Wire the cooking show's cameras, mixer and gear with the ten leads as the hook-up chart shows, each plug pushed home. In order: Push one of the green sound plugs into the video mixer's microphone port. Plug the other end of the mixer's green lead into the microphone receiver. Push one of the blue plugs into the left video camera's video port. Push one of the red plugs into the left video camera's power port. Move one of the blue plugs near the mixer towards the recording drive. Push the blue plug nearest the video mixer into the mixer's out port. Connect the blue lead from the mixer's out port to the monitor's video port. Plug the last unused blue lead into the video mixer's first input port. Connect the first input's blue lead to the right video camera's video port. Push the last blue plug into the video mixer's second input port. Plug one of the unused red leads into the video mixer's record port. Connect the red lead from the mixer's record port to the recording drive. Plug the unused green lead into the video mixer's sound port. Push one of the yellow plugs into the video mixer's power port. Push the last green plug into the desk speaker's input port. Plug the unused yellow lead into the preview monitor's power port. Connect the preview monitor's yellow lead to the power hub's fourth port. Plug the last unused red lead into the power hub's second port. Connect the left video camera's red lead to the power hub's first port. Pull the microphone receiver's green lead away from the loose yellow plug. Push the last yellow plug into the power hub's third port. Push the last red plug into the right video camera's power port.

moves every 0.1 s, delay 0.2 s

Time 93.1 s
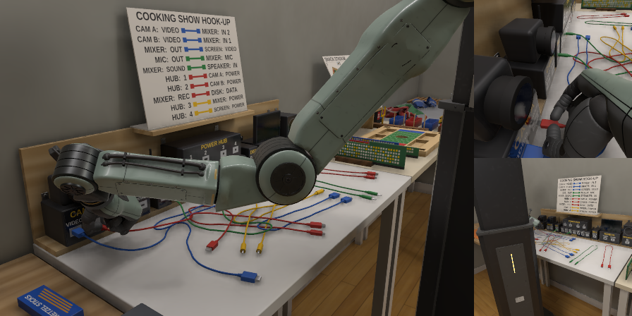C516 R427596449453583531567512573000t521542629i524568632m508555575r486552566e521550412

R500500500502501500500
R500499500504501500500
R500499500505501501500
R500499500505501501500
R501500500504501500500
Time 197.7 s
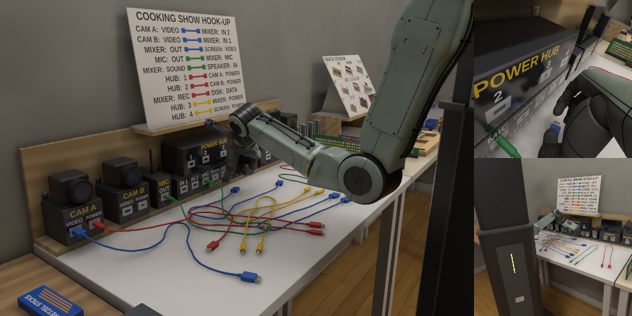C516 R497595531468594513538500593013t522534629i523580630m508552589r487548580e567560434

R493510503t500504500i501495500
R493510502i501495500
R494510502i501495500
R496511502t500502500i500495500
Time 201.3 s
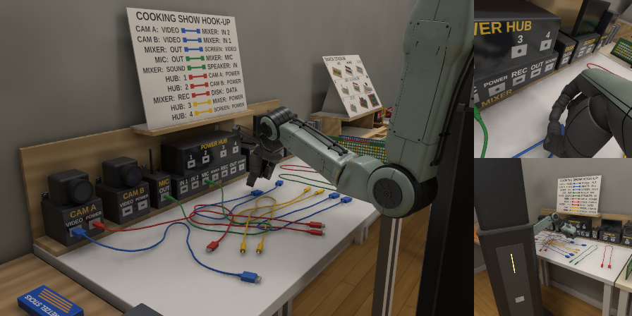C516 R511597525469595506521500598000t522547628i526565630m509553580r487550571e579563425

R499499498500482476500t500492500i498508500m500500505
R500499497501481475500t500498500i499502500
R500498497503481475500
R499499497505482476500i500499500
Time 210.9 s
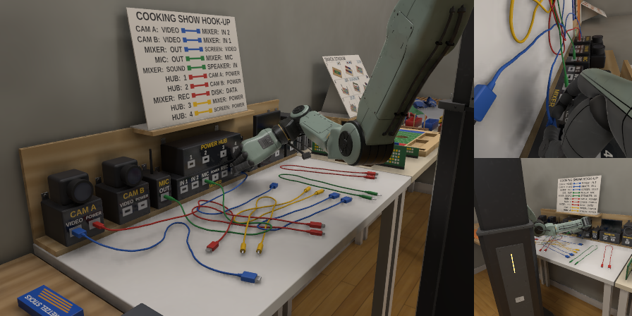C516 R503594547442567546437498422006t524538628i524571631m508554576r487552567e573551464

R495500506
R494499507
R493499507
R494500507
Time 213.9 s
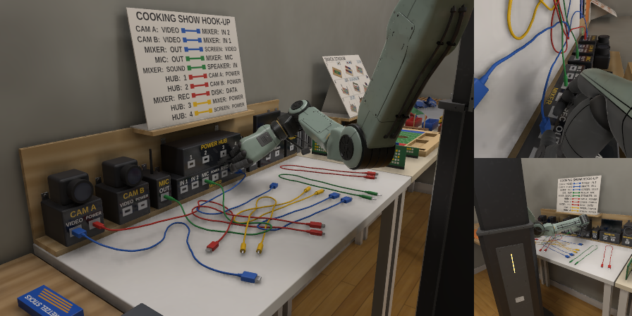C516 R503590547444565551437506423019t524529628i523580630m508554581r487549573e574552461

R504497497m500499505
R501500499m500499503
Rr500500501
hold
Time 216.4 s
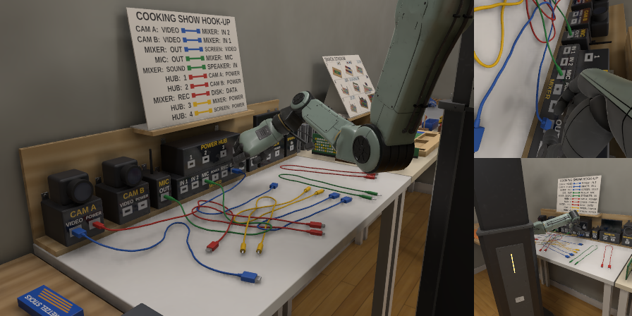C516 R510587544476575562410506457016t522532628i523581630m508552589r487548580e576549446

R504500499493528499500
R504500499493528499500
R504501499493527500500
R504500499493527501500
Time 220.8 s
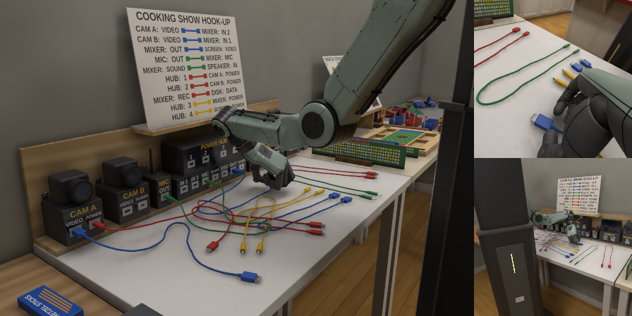C516 R529603538505593538594507468015t522532628i523580630m508552589r487548580e550538457

hold
hold
R500500500
hold
Rt500501500i500499500
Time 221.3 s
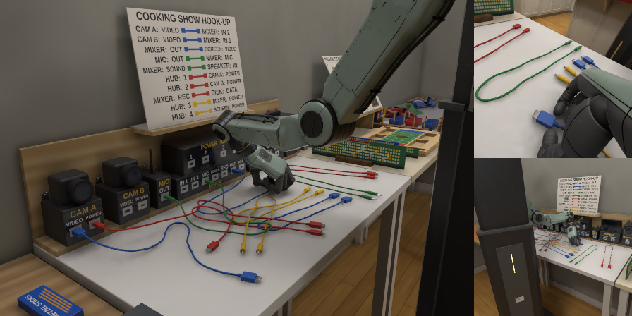C516 R529606538505593538594507468015t522532628i523580630m508552589r487548580e550537458

Rt500505500i501495500
hold
Ri501495500
Ri500495500
Rt500501500i500495500
Rt500499500i499500500
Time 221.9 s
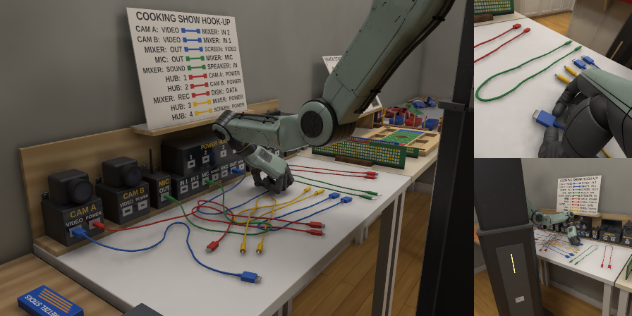C516 R529606538505593538594508468008t523537629i524576630m508552589r487548580e550537458

Rt500506497i501493496m500500498r500500498
Rt502516492i503485491m500500496r500500496
Rt503522488i505479487
R500499500i504480488m500500496r500500496
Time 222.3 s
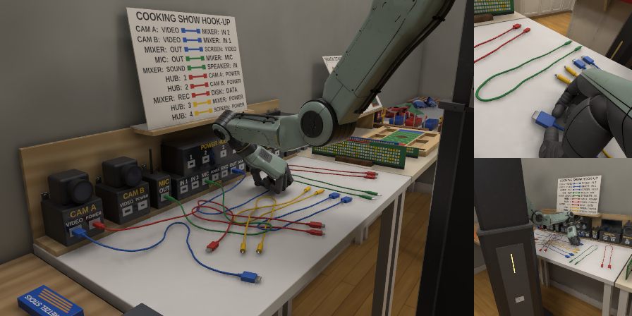C516 R529605538505593538594508468007t522537628i524573630m508552589r487548579e550537458

R500496500t502522489i504478487m500500496r500500497
R500492500i505478487m500500496r500500497
R500488500i504477486m500500496r500501497
R500487500m500500496r500501497
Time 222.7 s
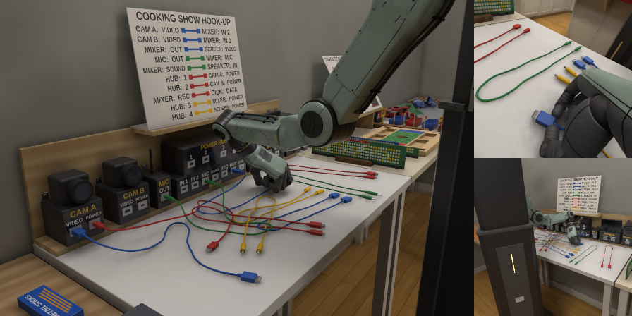C516 R529605538505593538594507468005t523539627i525572630m508553584r487549574e550538458

R501491499
Rt503522488m500500497r500501497
R500500500
Rm500501498r500501498
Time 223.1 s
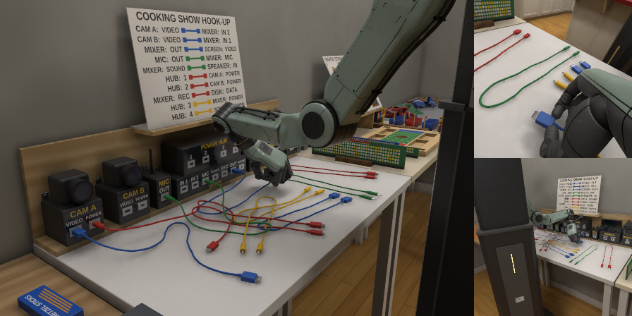C516 R529600538505593538595508468005t523539628i524572631m508553579r487549571e550538457

Rr500501498
R500499500
R501495501500499499500
R502489502500497499500
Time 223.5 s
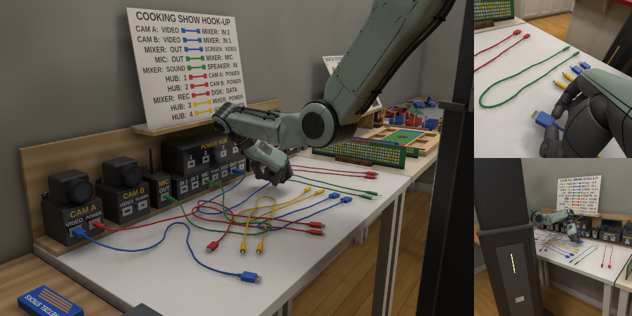C516 R529600538505593538594508468005t523539628i524572631m508553576r487551568e550538458

R503482507500493500500
R505477512500489500500
R508476516501485499500
R509478518501482499500
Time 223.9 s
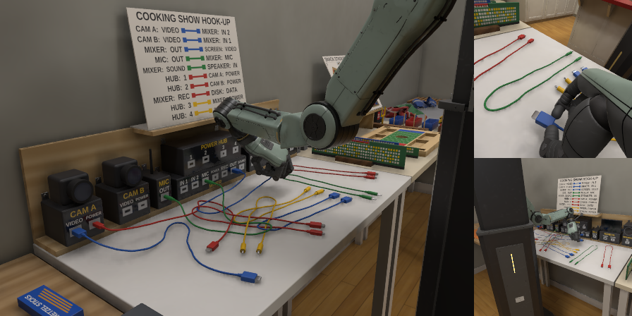C516 R529595540504593538596507474005t523539628i524572631m508554576r487551567e551539457

R509482519501481499500
R509487519501481499500
R510493519501482499500
R509497520502482499500
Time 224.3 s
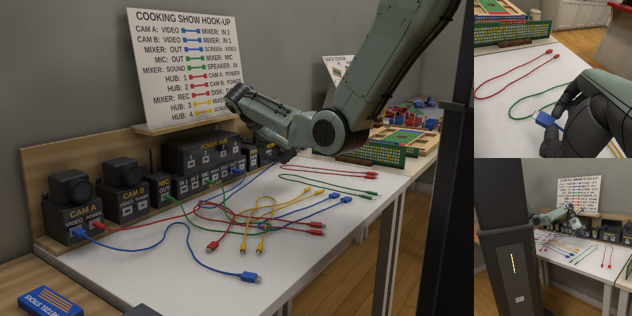C516 R533586548494592538600506500005t523539628i524572631m508554576r487551567e557542454

R509499520502482499500
R509499519501481499500
R510500519501481500500
R510500520502481500500
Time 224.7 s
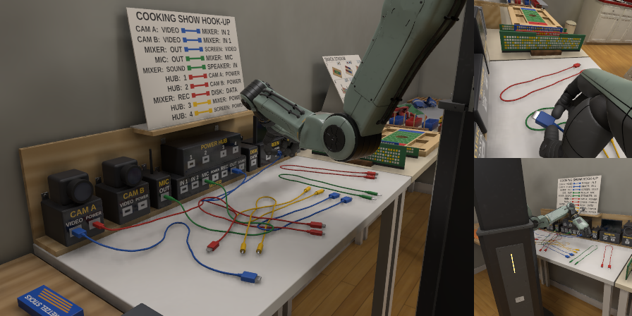C516 R536583557486592536596504528005t523539628i524572631m508554576r487551567e562544452

R509501520502481500500
R509503519502482500500
R509507519502482500500
R509512520501481500500
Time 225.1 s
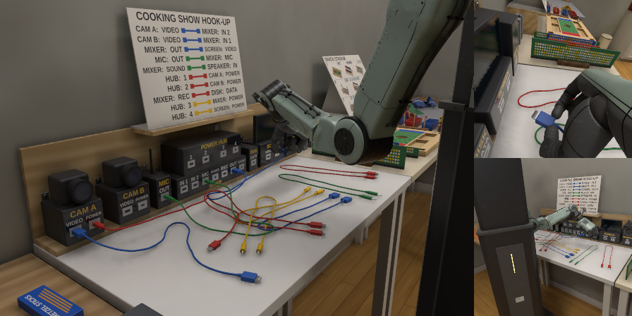C516 R540584565476592531583503555005t523539628i524572631m508554576r487551567e568546451

R508516520501482501500
R507518520502483501500
R502517519502486501500
R496514518501490501500
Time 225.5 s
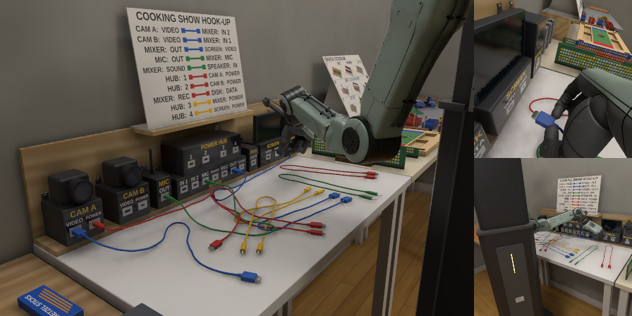C516 R544589574469592524565502576005t523539628i524572631m508554576r487551567e573546453

R491509515501494500500
R488505512
R490503507
R494501504
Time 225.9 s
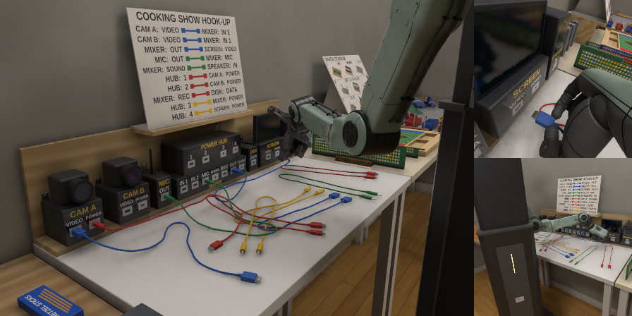C516 R542595582465592520551501586005t523539628i524572631m508554576r487551567e574543459

hold
hold
hold
R497499502
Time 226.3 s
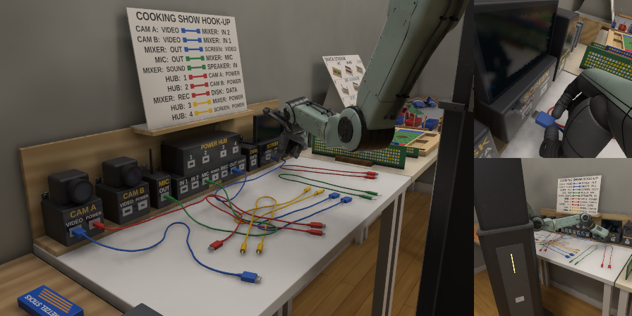C516 R539595584465592520551501586005t523539628i524572631m508554576r487551567e572542462

R494499504
R493499505
R494500504
R496500503t502522489i505477484
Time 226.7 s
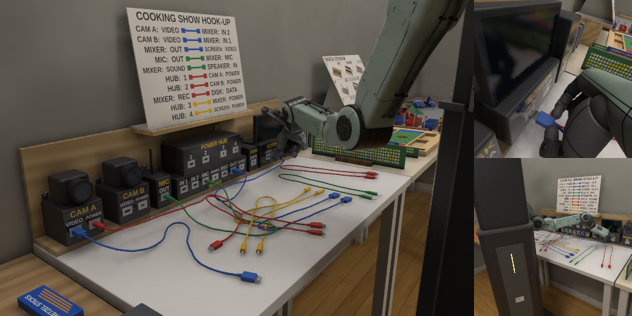C516 R538595585465592520551501586005t523539628i524572631m508554576r487551567e571541463

R497500502
R497499502
R497499502500500499500
hold
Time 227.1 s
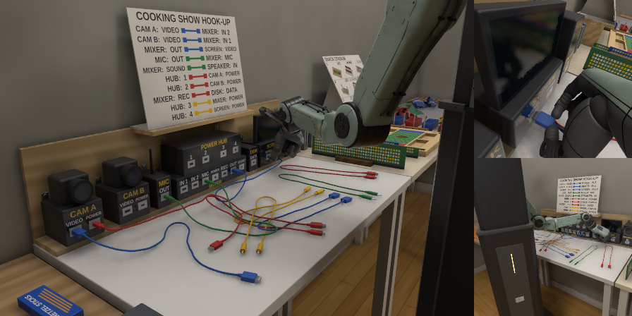C516 R537595586465592520551501586005t523539628i524572631m508554576r487551567e570540464

hold
R496499502
R495499503
R493498504
R491498505
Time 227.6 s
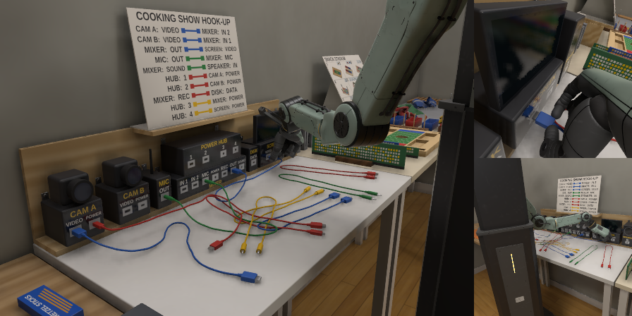C516 R537595586466592520551500586005t522539628i524572631m508554576r487551567e570540465

R491499505
R491499505
R492499504
hold
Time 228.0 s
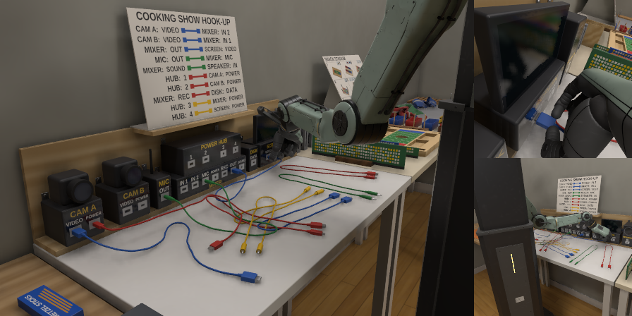C516 R536595587466592520551500586005t521539628i524572631m508554576r487551567e569539466

hold
Rt502512495i502487493
R495499502t499500500i500499500
R497499502t500499500i500501500
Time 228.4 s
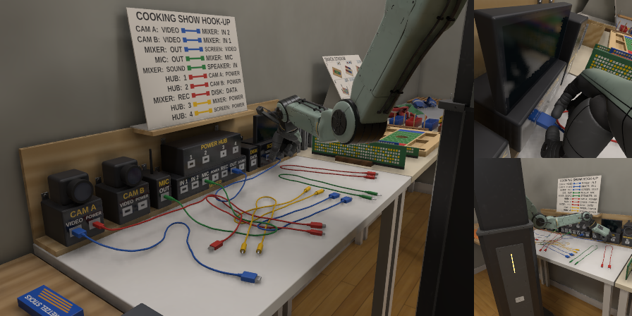C516 R535595587466592520552500586005t521539628i524572631m508554576r487551567e569539466

R498500501
R500500500t501499500i500501500
R501499499t501498500i500501500
R503495498t501494500i500505500m500500501r500500501
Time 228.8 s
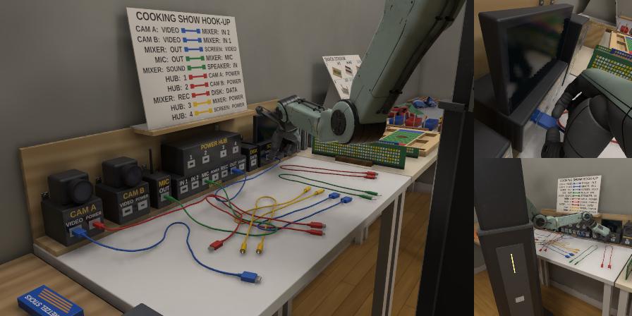C516 R534595588466592520551500586007t520537628i524573631m508554576r487551567e569539466

R505491496t501494500i499508499m500499506r500498506
R509488493t501497500i499506499m500498509
R512486490t501500500m500499509r500499506
R511488491m500500507r500499507
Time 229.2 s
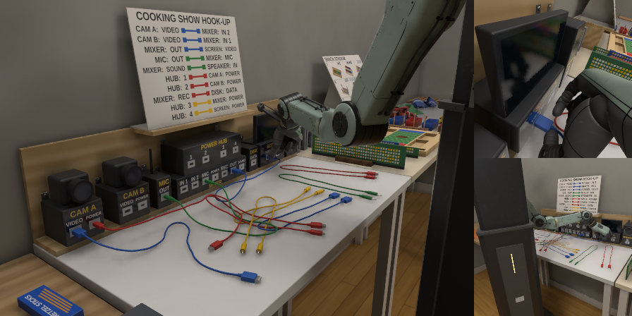C516 R536592586466592520551500586016t521531628i523579631m508553580r487550570e570540465

R509493493i500499500r500499506
R505497497
Rm500500501r500500502
R500500500
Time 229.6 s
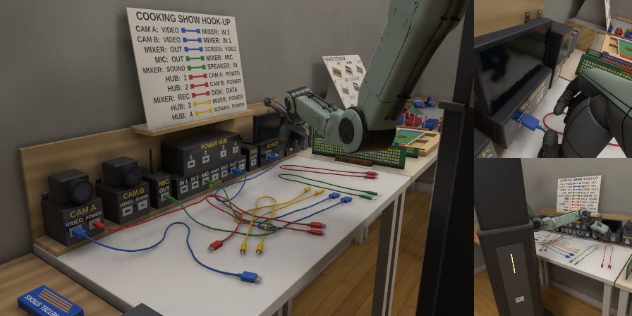C516 R541588583466592520551500586015t522532628i523580630m508552588r487548578e572542461

hold
hold
Re500496500
R500501500e500493500
Re500490500
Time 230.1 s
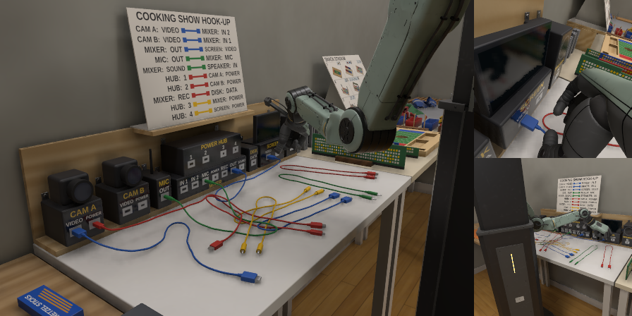C516 R541587583466592520551500586015t522532628i523580630m508552589r487548580e572543461

Re500488499
Re500485499
Re500483500
Re500481500
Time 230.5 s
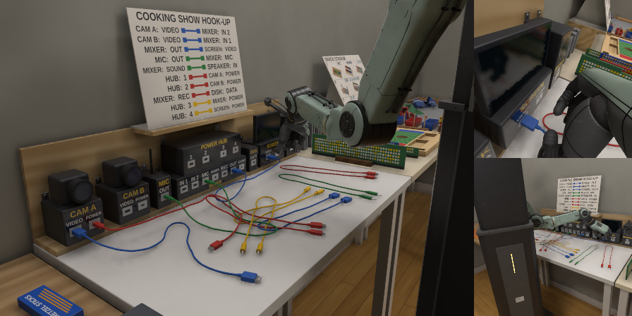C516 R541588583466592520551500586015t522532628i523580630m508552589r487548580e572538461

Re500480501
Re500479501
Re499480502
Re499481502
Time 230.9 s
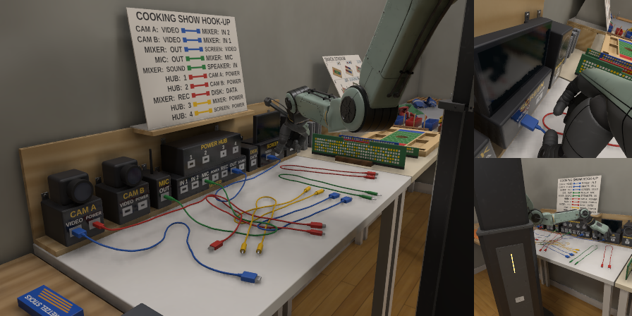C516 R541588583466592520551500586015t522532628i523580630m508552589r487548580e572530461

Re499483502
R500499500e499486502
Re499489502
hold
